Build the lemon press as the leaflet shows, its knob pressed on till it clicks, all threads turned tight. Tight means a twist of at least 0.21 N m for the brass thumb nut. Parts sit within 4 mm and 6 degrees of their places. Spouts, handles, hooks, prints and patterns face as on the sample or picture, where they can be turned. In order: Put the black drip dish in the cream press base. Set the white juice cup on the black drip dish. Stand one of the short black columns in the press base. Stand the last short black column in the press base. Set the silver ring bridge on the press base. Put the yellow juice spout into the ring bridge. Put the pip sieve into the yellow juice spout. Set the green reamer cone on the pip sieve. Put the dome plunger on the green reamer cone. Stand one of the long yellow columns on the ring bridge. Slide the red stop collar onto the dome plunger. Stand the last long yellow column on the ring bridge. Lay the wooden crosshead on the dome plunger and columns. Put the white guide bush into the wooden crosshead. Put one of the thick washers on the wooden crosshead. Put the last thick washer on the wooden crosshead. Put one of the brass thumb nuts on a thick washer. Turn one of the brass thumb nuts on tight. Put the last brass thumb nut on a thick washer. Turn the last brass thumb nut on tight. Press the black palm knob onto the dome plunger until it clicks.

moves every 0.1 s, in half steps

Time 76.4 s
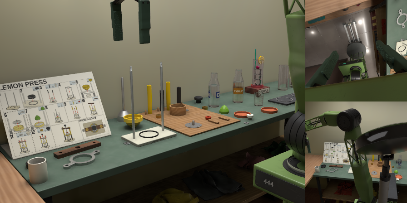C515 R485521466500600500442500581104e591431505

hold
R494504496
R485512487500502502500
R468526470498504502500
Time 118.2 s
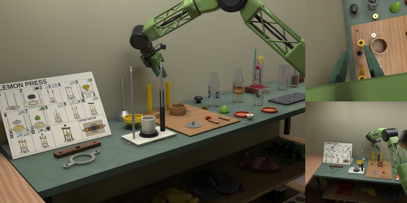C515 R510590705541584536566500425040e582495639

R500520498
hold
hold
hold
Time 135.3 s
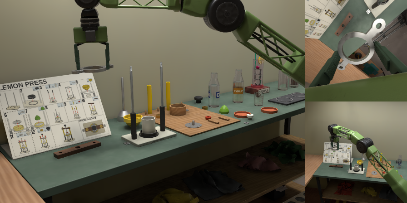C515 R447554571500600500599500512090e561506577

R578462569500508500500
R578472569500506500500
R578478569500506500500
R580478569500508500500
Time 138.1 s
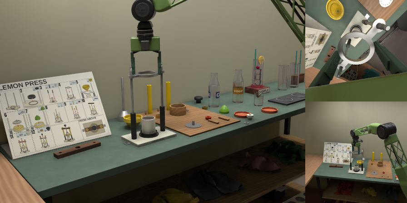C515 R491570611500600500600500498090e600470597

R500596500498500500500
R500596500
R500594500
R500590500
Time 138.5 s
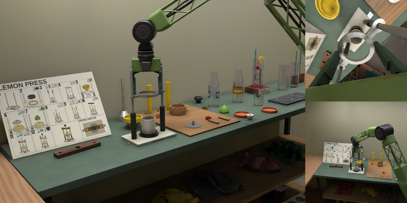C515 R491591611500600499600500498090e593475598

R500572500
R500550500
R502530500
R500516500
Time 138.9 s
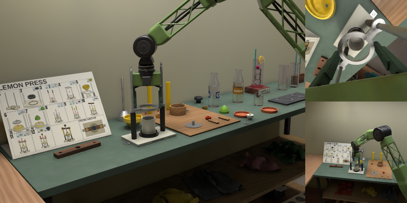C515 R491603611500600499600500498090e588479599

R500504500
hold
hold
R500500500500500500510
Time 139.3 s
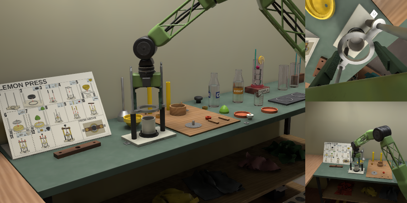C515 R491604611500600500600500498090e588479599

R500500500500500500509
hold
hold
hold
hold
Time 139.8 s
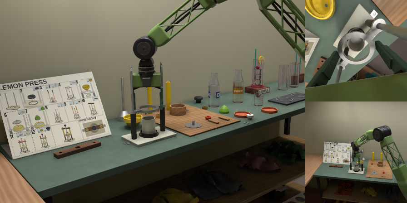C515 R491604611500600500600500498099e588479599

R500486500
R500468500500498500500
R500438500500494500500
R500414500500488500505
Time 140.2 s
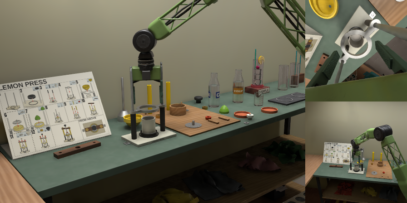C515 R491595611500600500600500501099e591477598

R502398500500484500500
R500392500500482500500
R500392500500482500500
R500392500500482500500
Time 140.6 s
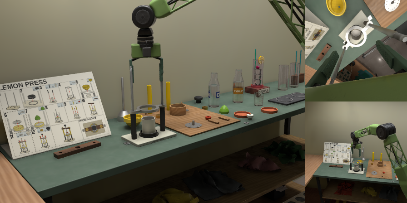C515 R491572611500600500599500514104e599471597

R500390502500482500500
R496394506500482500500
R493410514500484500500
R489430521500488500500
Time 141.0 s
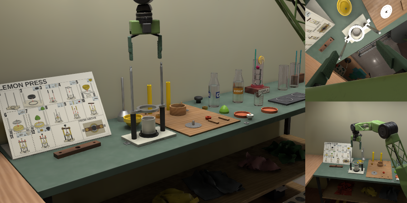C515 R490550613500600500597500526104e603468597

R482468533500490500500
R477506543500490500500
R473546550500486500500
R472574554500484500500
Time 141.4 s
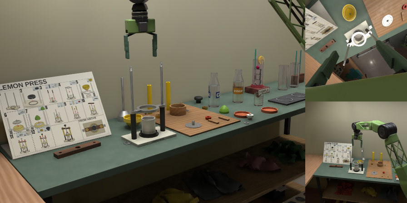C515 R485554622500600500594500535104e599471602

R473592552500484500500
R475596550500484500500
R475596548502482500500
R475596546502482500500
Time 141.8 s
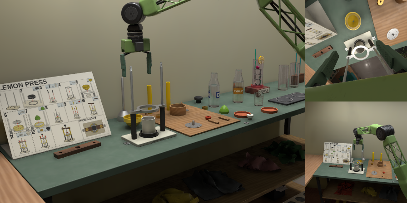C515 R480574633500600500589500546104e590479608

R477598543500482500500
R479600543500482500500
R481602539500482502500
R482602533500482502500
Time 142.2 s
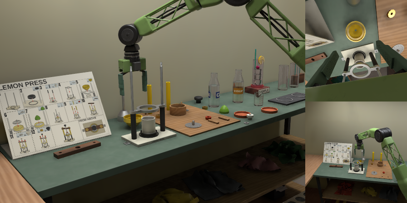C515 R475596641500600500581500558104e581489614

R486598527500484500500
R489592521502486500500
R495568512502488500500
R500542504500492500500
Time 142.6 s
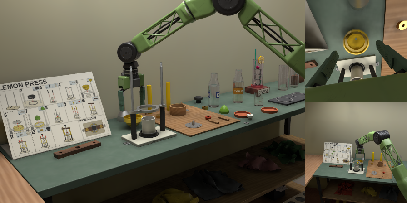C515 R473613645500600500575500566104e573497618

R500520500
R500506500
hold
hold
R500512500
